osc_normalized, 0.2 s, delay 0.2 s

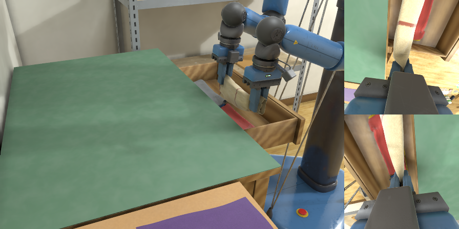R 390 -51 853, 8 0 -100, 100 -2 8, 13. L 394 155 852, 5 0 -100, -100 2 -5, 12. Base. Camera 917 842 1312, -30 -81 -50, -93 36 -2

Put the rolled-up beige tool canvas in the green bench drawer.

[-0.129, -0.094, -0.020, 0.007, 0.010, -0.001, 0.86, -0.129, -0.093, -0.022, -0.002, 0.013, 0.000, 0.87, 0.000, 0.000, 0.000]
